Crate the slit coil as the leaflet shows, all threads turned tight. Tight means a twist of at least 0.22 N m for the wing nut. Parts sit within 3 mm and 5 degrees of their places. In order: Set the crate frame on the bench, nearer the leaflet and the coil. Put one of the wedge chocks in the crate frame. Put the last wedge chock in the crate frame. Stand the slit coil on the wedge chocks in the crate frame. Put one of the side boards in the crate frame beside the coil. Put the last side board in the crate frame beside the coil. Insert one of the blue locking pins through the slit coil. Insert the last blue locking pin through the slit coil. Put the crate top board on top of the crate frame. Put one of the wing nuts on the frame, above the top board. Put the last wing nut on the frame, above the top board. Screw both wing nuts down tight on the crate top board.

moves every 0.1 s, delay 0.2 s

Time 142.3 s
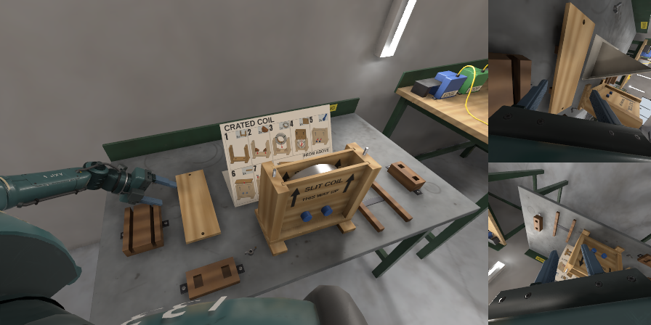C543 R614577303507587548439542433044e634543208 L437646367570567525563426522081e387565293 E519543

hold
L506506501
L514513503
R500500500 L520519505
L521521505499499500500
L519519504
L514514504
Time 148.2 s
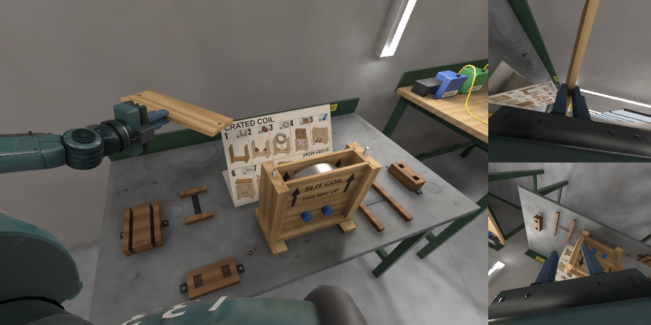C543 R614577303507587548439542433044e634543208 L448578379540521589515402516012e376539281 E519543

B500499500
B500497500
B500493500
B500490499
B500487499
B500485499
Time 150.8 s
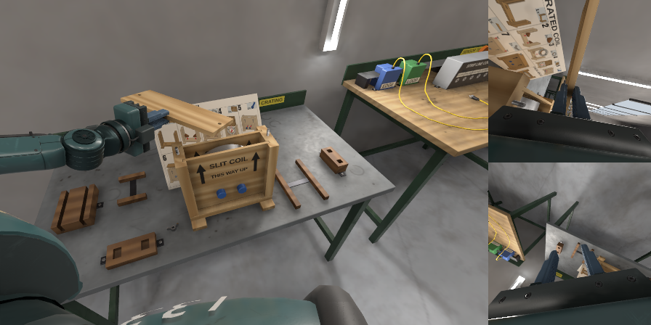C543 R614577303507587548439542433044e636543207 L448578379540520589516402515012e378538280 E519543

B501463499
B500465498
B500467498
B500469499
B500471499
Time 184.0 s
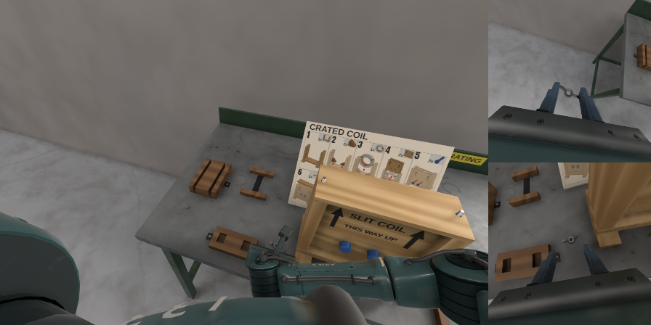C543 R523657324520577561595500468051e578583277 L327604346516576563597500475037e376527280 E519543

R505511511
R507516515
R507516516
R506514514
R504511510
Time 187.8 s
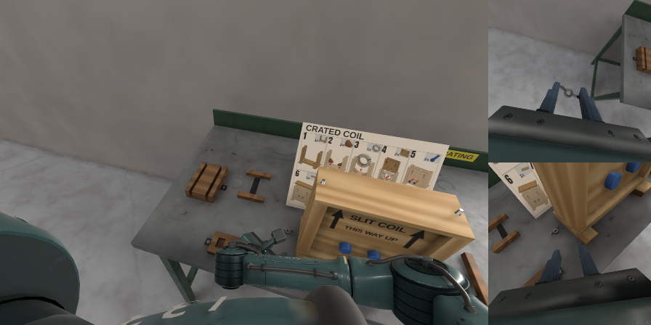C543 R525648320554570546565500424034e564588277 L327604346516576563597500475037e376527282 E519543

B517534458
B518535457
B518534458
B516532461
B515529464
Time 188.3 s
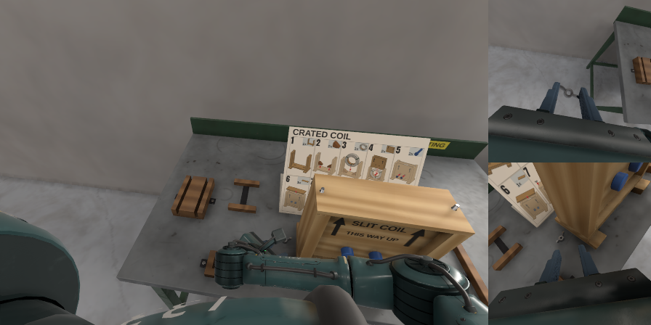C543 R525648320554570546565500424034e564588276 L327604346516576562597500475037e376527280 E519543

B513526469
B510521475
B507515482
B504509489
hold
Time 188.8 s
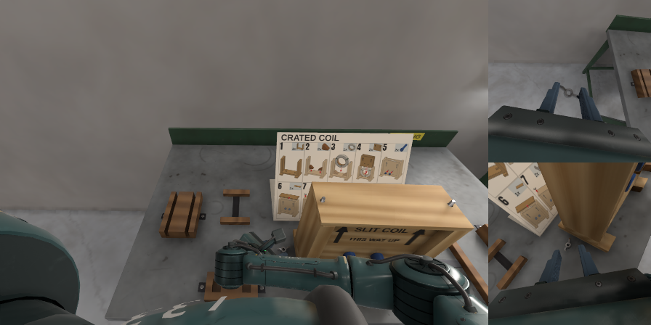C543 R525648320554570546565499424034e564588276 L327604346516577562597500475037e376527280 E519543

hold
hold
hold
hold
R499511501
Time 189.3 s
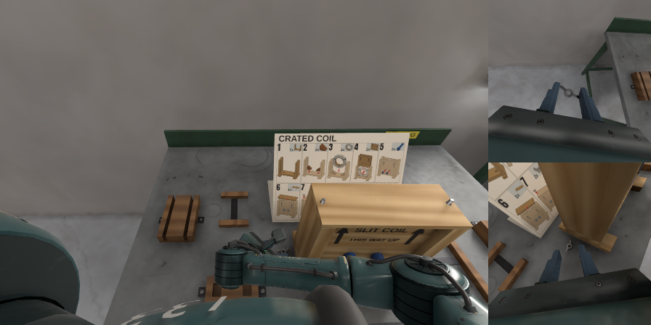C543 R525648320554570546565500424034e564588277 L327604346516576563597500475037e376527280 E519543

R499521501
R499524501
R499520501
R500512501
hold
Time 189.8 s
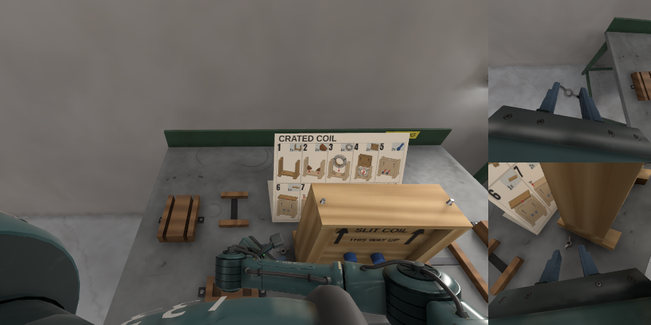C543 R525657321555570546565499424034e561591274 L327604346516576562597500475037e376527280 E519543

hold
hold
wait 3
R504505505500501500500
R509510510
R513514514
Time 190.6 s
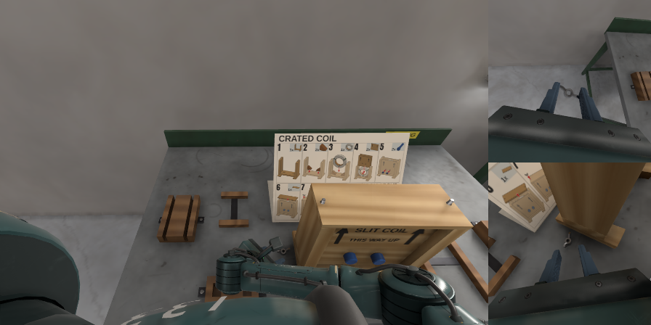C543 R525658321554570546565500424034e561591274 L327604346516576563597500475037e376527280 E519543

R514514515
R511513512
R508510508
R507508506
R506507505
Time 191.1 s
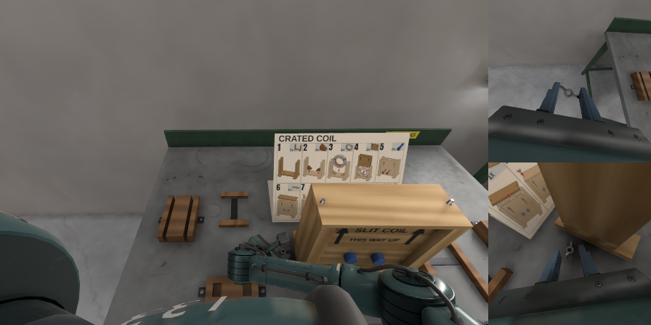C543 R531665327555570546564499423034e561592273 L327604346516576562597500475037e376527280 E519543

R504505503
hold
hold
hold
R500500500500500500466
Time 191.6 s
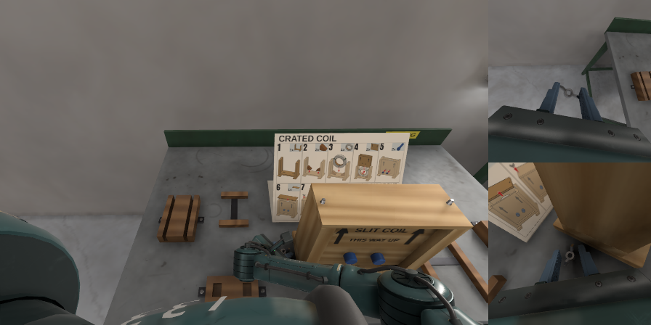C543 R533667329555570546565499424034e561592273 L327604346516576562597500475037e376527280 E519543

hold
hold
hold
hold
hold
hold
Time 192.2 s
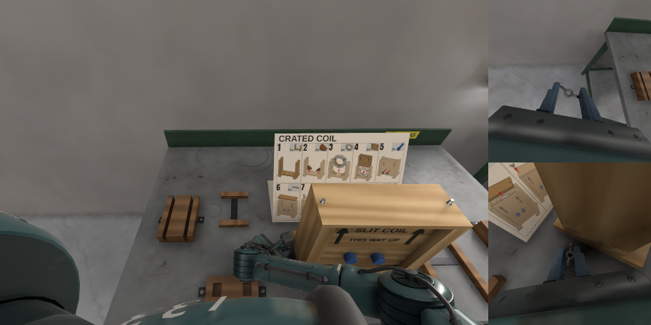C543 R533667329555570546565499424016e561592273 L327604346516576562597500475037e376527280 E519543

hold
R495490496 L512501505501501496500
R490480491 L526503509502502492500
R486471488 L540504513503503488500
R486465487 L550505515503504485500
R491456492 L555506514502505483500
R498450497e512481513 L557506511501506483500
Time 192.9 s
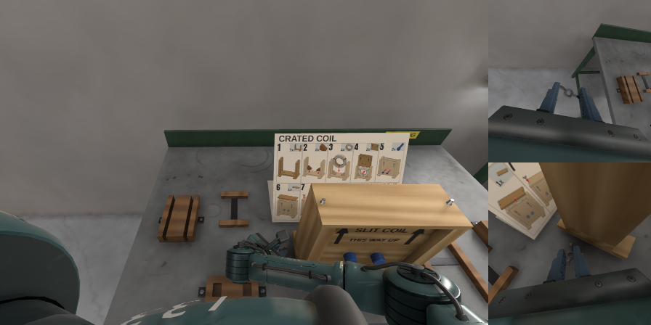C543 R528656324554570546565500424016e563590275 L342606351531570564595485471037e376525279 E519543

R501447500 L558505508500507483500
R501446500 L559505506499507484500
R501446500500502499500e507478513 L558505504497508485500
R502447500e504458523 L558505501497509485500
R503447500500503499500e502438529 L558505498496509485500
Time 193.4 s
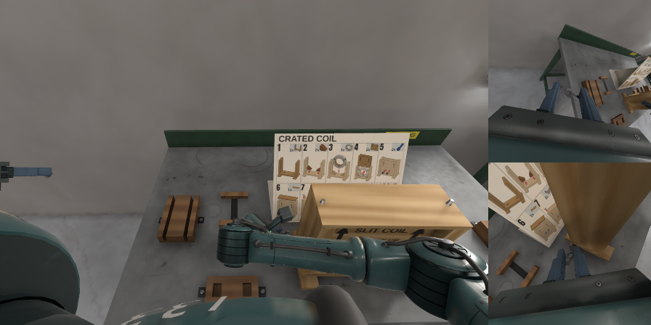C543 R527628324555570546564500423016e569579282 L373609356557558558582458460037e376527280 E519543

R504447499500505499500e499431525 L558504495496509486500
R505447498500506499500e499433517 L558504492495510487500
R508448499499506500500e500437510 L558504490495511487500
R515449499499506500500e508444503 L557504488495512488500e501510501
R522452500500506500500e515451497 L556503486494513489500e500518501
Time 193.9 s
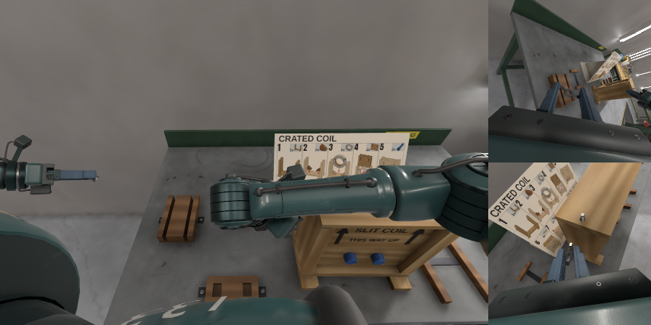C543 R530595324559570541557500418016e570545293 L408611353582542539558434451037e376532281 E519543

R533460500500506499500e522450491 L555503483494513490500
R543470499500507499500e527449485 L555503482495513490500
R550479500500507500500e530451479 L554502481495514492500
R553489500500506500500e533464477 L554502480495515494500
R554495499500505500500e536482477 L553502479495515496500
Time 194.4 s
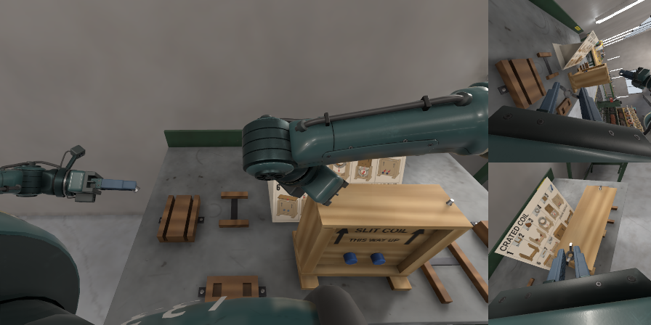C543 R548579323563570535548500413016e582519287 L434613345594531516535422447037e376544281 E519543

R555499499500505500500e539494477 L553501479497515497500
R555503500500505500500e537500477 L553500480498516498500
R554506500500505499500 L552499481500517499500
R553509500500504499500 L551497481501517501500
R552511500500504500500 L551495481503517503500
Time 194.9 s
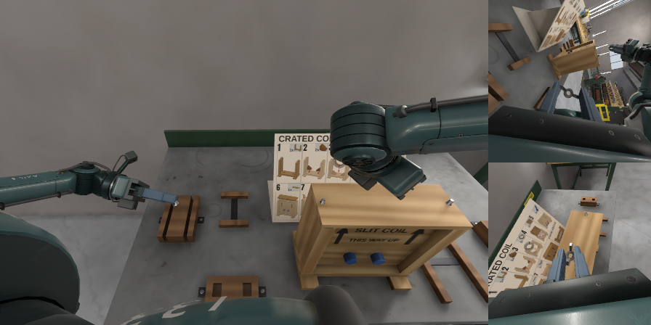C543 R577579323566569529540500408016e602514274 L463613334596526486515418444037e380560284 E519543

R550513499500505500500 L551494483506516504500
R547513500500504500500 L551493485508516506500
R537511500500503500500 L550491487511516507500
R526508500500502500500 L549489489514515508500
R513505500 L548487491517513509500
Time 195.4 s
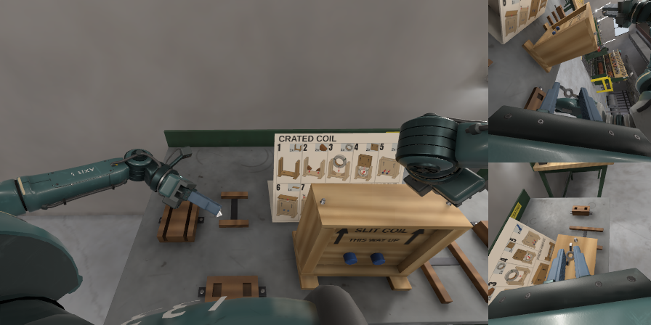C543 R602586323568570524533500406016e615519263 L491610326584538462503426433037e392572295 E519543

L548484494520511509500
L547480497523509509500e534492534
L545477500525508508500
L543474502527505506500
L540472503527503503500
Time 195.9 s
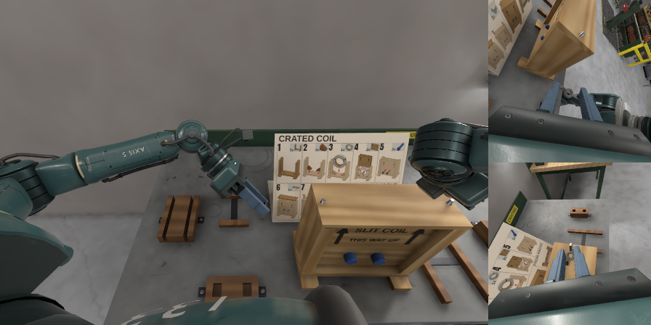C543 R606587323568569523533500405016e617520261 L517600323568566467497457410037e410570313 E519543

L534472503524502501500
L527475503520501500500
L520481502515500500500
L513487501510500499500
L506494500505500499500
